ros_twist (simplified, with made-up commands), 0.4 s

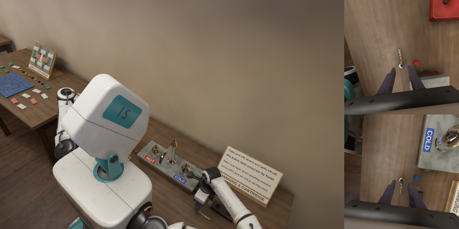R 352 -256 915, 0 3 -100, 100 6 0, 42. L 342 235 910, 0 -3 -100, 100 6 0, 42. Base. Camera -149 -398 1886, 62 44 -65, 63 -77 7

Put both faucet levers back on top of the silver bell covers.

right_twist: {linear: {x: 0.000, y: -0.001, z: -0.072}, angular: {x: 0.01, y: 0.00, z: 0.00}}
right_gripper: {position: 0.042}
left_twist: {linear: {x: 0.000, y: 0.000, z: -0.062}, angular: {x: 0.00, y: 0.00, z: 0.00}}
left_gripper: {position: 0.042}
cmd_vel: {linear: {x: 0.000, y: 0.000}, angular: {z: 0.000}}
